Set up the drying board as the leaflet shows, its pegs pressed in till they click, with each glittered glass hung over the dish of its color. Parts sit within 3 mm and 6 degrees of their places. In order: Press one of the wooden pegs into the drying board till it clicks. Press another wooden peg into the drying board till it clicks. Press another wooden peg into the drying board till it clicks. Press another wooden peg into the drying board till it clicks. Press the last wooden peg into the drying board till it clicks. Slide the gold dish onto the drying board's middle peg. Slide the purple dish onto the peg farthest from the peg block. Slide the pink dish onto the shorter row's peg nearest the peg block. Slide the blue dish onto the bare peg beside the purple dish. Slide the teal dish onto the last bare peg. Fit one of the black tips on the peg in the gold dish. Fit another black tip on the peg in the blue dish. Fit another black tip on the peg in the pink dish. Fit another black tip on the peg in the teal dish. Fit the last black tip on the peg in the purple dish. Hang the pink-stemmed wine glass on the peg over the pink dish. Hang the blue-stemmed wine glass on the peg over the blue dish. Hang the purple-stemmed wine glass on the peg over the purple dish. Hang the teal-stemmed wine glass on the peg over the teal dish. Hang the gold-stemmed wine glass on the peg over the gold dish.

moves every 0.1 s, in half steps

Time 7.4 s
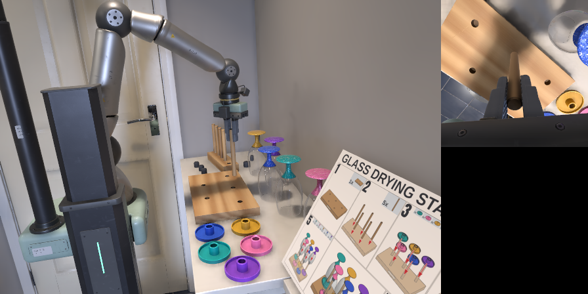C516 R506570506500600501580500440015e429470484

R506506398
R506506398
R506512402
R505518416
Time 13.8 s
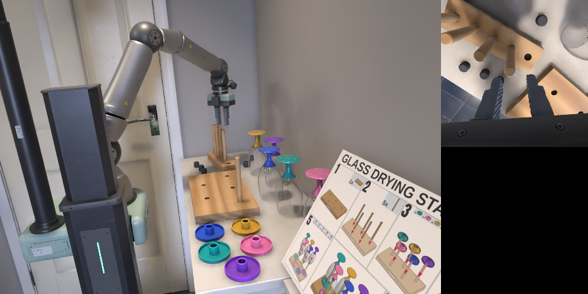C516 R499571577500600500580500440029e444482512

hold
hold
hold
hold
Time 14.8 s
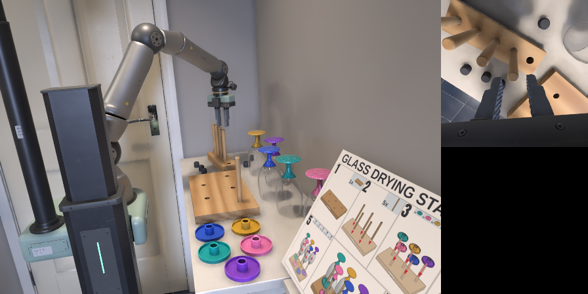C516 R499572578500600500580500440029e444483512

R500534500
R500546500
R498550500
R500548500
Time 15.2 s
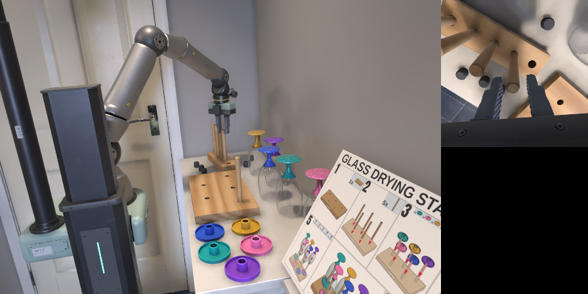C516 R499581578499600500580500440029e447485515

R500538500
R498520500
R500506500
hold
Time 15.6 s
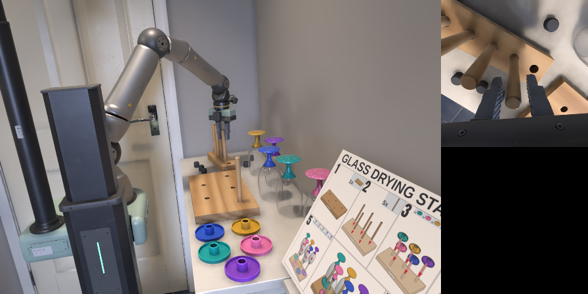C516 R499586578499600500580500440029e448486516

R500500500500500500471
hold
hold
hold
R500496500
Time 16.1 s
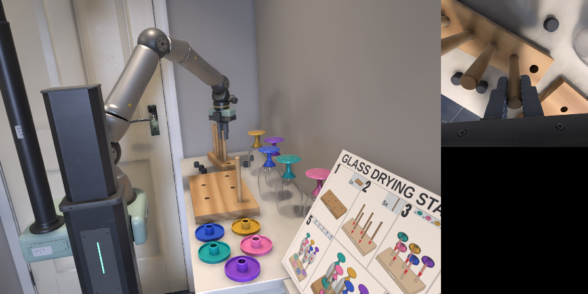C516 R499586578499600500580500440015e448486516

R500484500
R500466500
R500440498
R500422490
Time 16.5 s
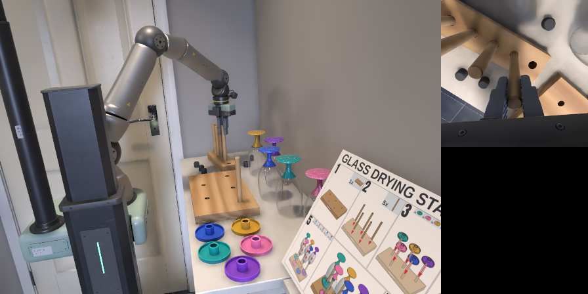C516 R499579578500600500580500440015e446484514

R493430467
R487452439e472466447
R483476416
R481496402
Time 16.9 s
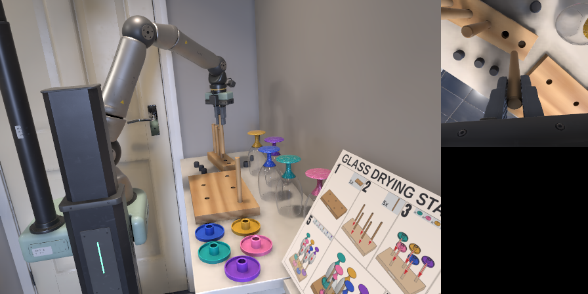C516 R497568568500600500580500440015e439477503

R480506398
R480506398
R480506398
R480506396
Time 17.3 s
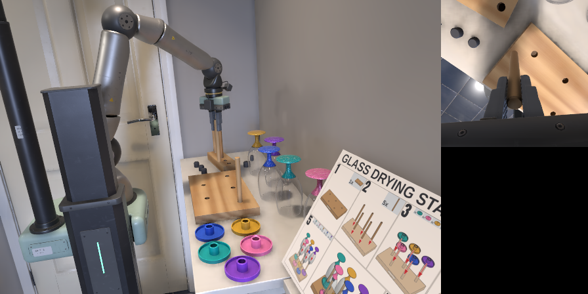C516 R492569543500600500580500440015e429471491

R478506395
R478504397
R480504398
R480506396
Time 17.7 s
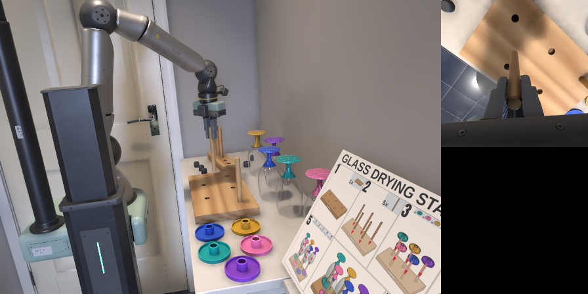C516 R487570519500600500580501440015e418467482

R480506398
R480506400
R481512404
R483518414
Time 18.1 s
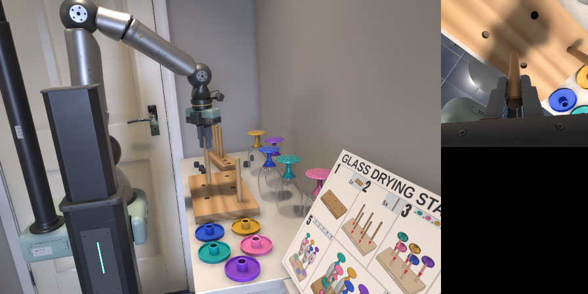C516 R483571500500600500580501440015e409466475

R489524444
R495526471
R500518490
hold
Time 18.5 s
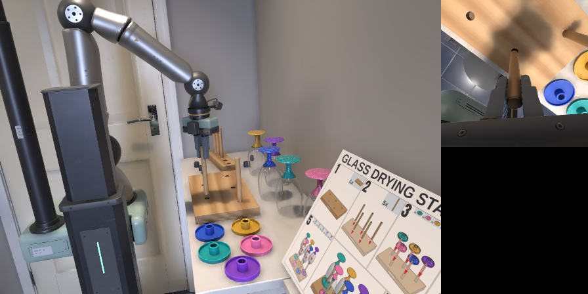C516 R481577489499600500580501440015e409466475

hold
hold
R500502500
R500506500
R500510500
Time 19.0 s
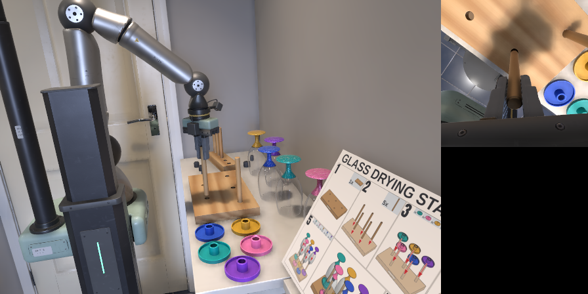C516 R481577489499600500580500440015e409466475

R500510500
R500510500
R500510500
R500510500
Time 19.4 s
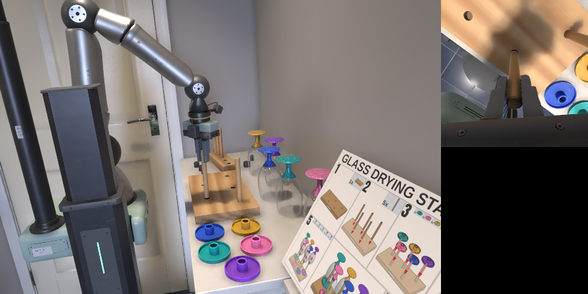C516 R481580489499600500580500440015e411467475

R500510500
R500510500
R500510500
R500510500
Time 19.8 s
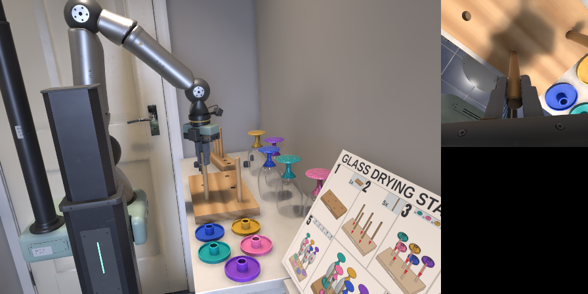C516 R481582489499600500580500440015e412467476

R498512500
R498514500
R500514502
R500514502
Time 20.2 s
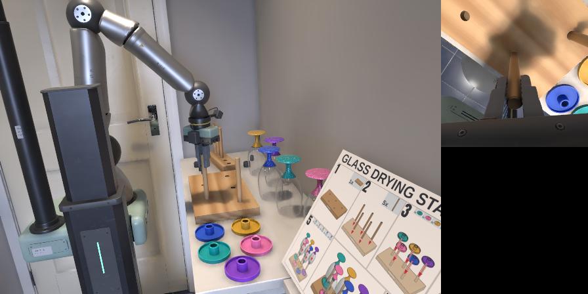C516 R481584489500600500580500440015e414467477

R500514500
R498518500
R498520500
hold
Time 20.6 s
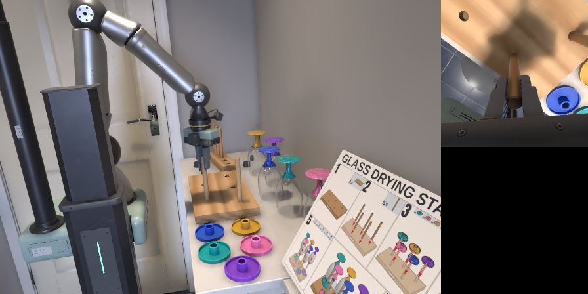C516 R481585489500600500580500440015e415467477

R498508502
R498504502
R498498500500500500500
R500496500
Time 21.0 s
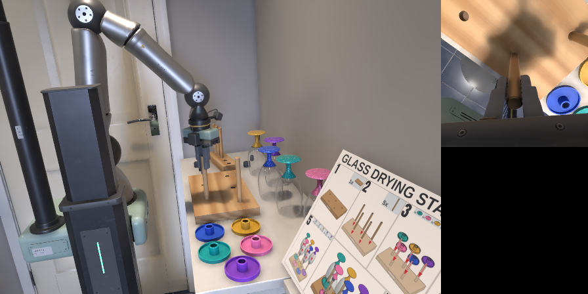C516 R481585489500600500580500440015e414467477

R500496500
hold
hold
R500500500
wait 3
R500500500500500500514
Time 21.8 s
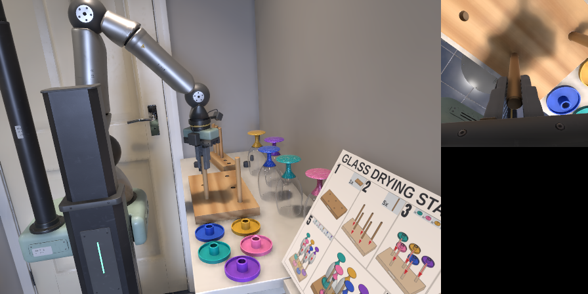C516 R481585489500600500580500440015e414467477

hold
hold
hold
R500494500
R500478500
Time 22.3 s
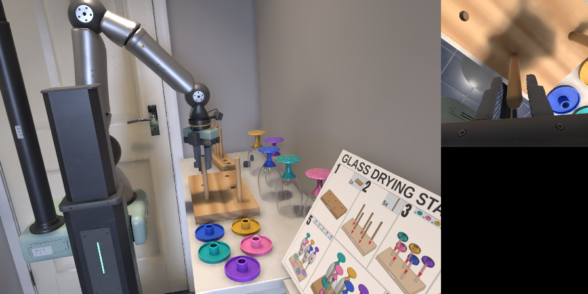C516 R481585489500600500580500440029e414467477

R498458500
R500438500
R502430512
R506436539
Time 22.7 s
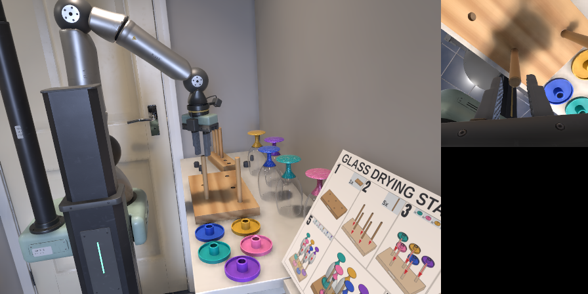C516 R481572490500600500580500440029e406466474

R510452566
R512474587
R515490598
R514498602
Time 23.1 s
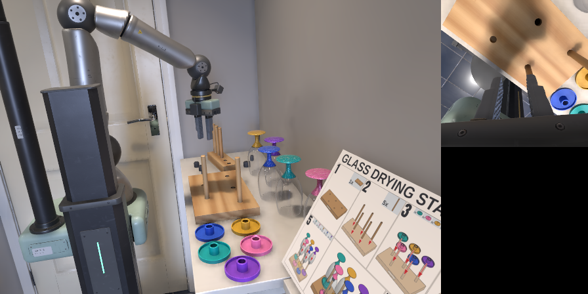C516 R483565505500600500580500440029e409466476

R514502602
R514504602
R514506602
R514504602
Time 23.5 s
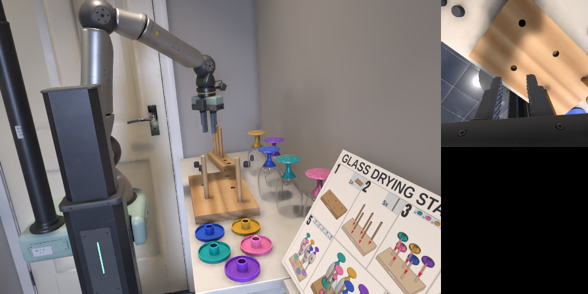C516 R487566530500600499580500440029e420468485

R514504602
R514504602
R514504602
R514504602e549526550
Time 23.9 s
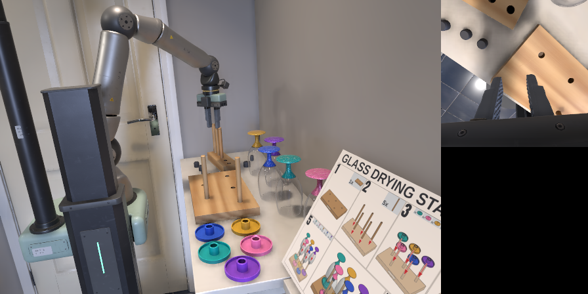C516 R490566550500600499580500440029e430472496

R516506602
R516506602
R513508599
R513510593
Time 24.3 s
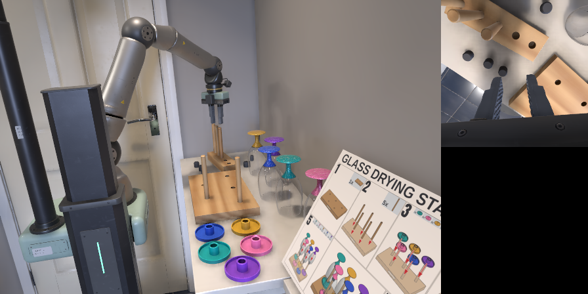C516 R493568576500600499580500440029e440479509

R512514577
R508518552
R504518527
R502510511
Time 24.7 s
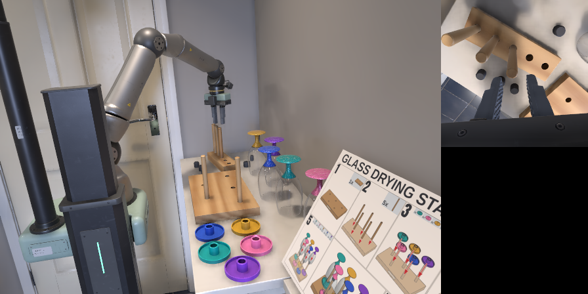C516 R495572588500600499580500440029e445486518

hold
hold
R500516500
R500534500
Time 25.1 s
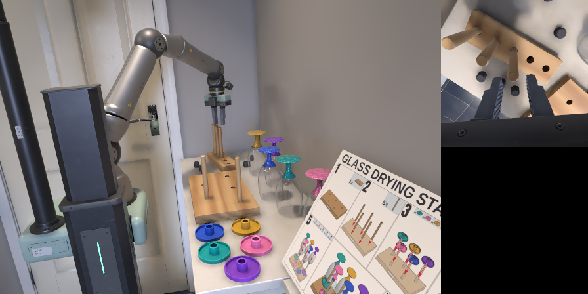C516 R495573588500600500580500440029e445486519

R500546500
R500550500
R500548500
R498538500
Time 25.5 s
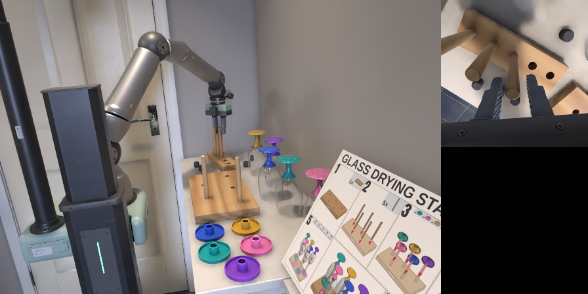C516 R495584588500600500580500440029e447489521

R498520500
hold
hold
R500500500500500500471
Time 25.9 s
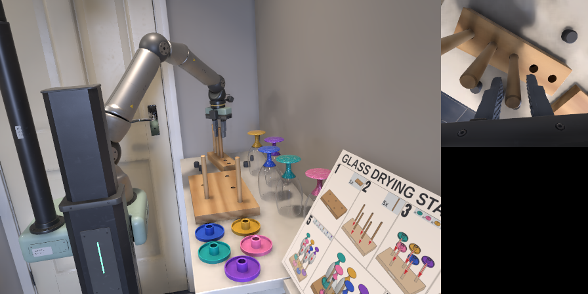C516 R495586588500600500580500440029e447489522

hold
hold
hold
R500498500
R500484500
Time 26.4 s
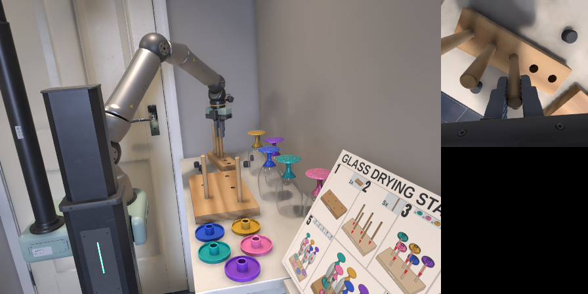C516 R495586588500600500580500440015e447489522

R500466500
R500442498
R501424494
R501416478
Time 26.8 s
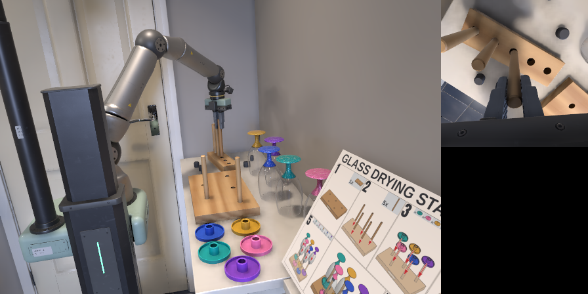C516 R495577588500600500580500440015e445486519

R505416458
R507438432
R510466414
R511490407
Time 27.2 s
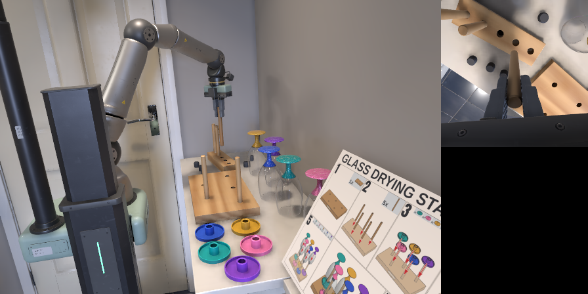C516 R497561574500600500580500440015e439479508

R510506400
R510516400
R510518402
R512518401
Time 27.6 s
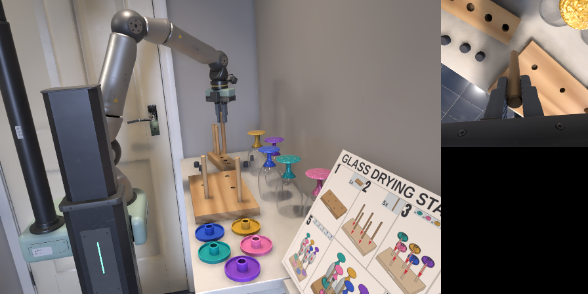C516 R499563555500600500580500440015e434473497

R512518401
R510518402
R510518402
R510520402
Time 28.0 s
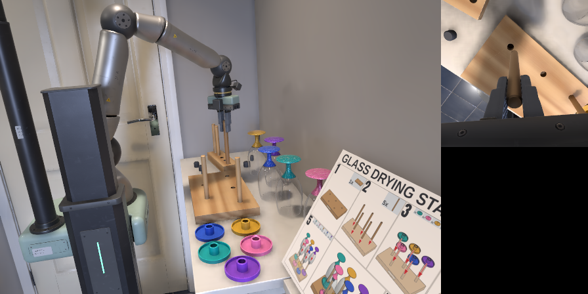C516 R501568530500600500580500440015e430471489

R510522402
R510526410
R508530422
R507528446e508500485
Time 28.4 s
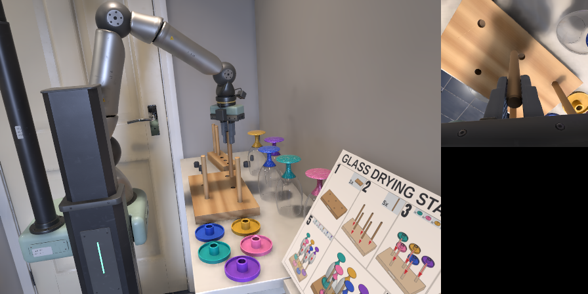C516 R503573512500600500580500440015e429470485

R503524470
R502516488
hold
hold
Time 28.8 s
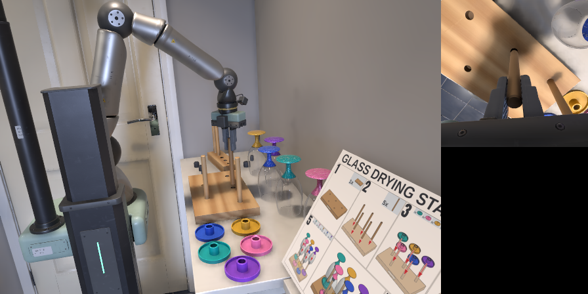C516 R504577506500600500580500440015e431470484

hold
hold
hold
R500500502
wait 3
R500502500
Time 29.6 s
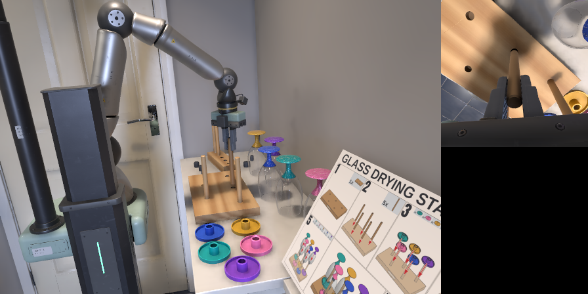C516 R504577507500600500580500440015e431470484

R498506500
R498510500
R500510500
R502510500
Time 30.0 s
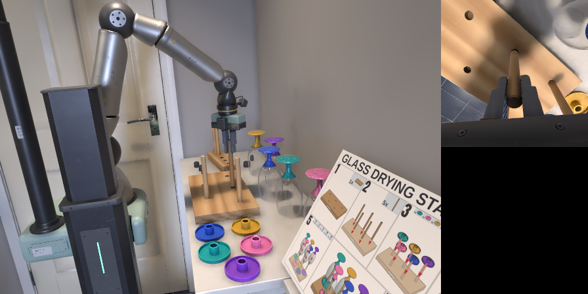C516 R504579507500600500580500440015e431470484

R500510500
R500510500
R500510500
R500510500
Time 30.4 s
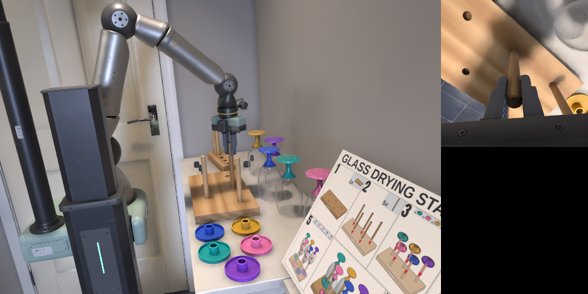C516 R504581507500600500580500440015e433471485

R498510500
R500510500
R500512500
R500514500
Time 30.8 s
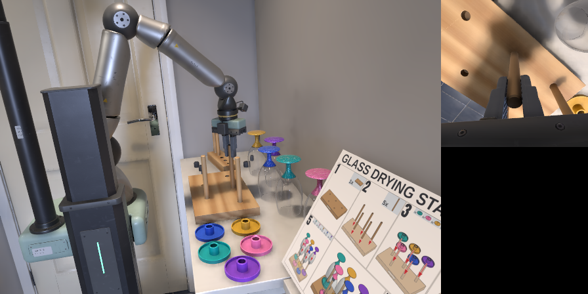C516 R504583507500600500580500440015e434471485

R498514500
R498512500
R500514500
R500518500
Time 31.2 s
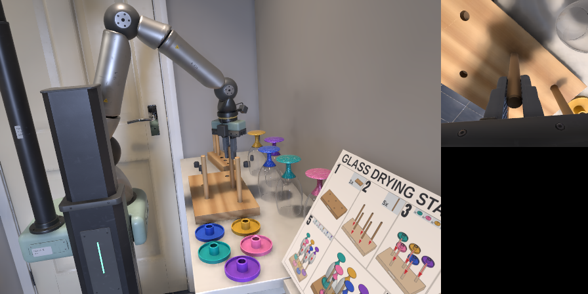C516 R504585506500600500580500440015e434471485

R500520500
hold
R498508500
R498504500
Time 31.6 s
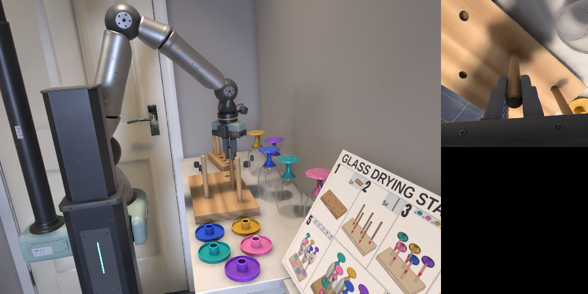C516 R504585506500600500580500440015e435471485

R498498500
R500496500
hold
hold
R500500500500500500500
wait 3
R500500500500500500514
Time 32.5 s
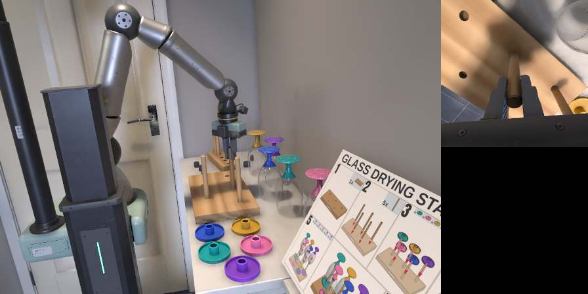C516 R504585506500600500580500440015e435471486

hold
hold
hold
R500494500
R498476500
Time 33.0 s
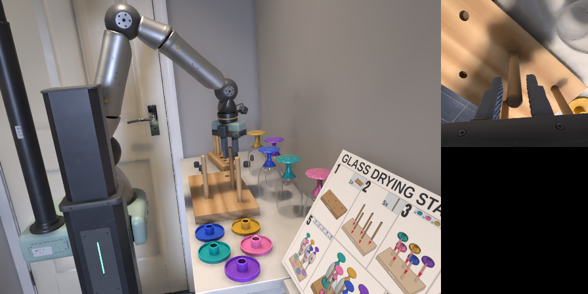C516 R504585506500600500580500440029e435471485

R498454502
R499432504
R499424516
R495432544
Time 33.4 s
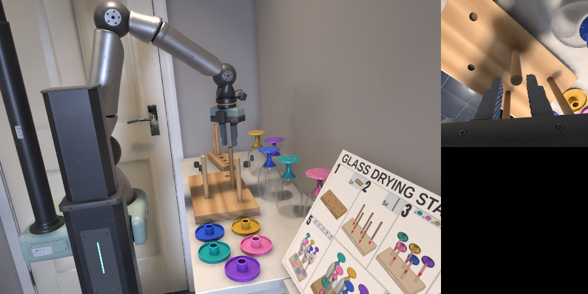C516 R503571508500600500580500440029e427469483

R491452571
R487474593
R488490603
R487502607
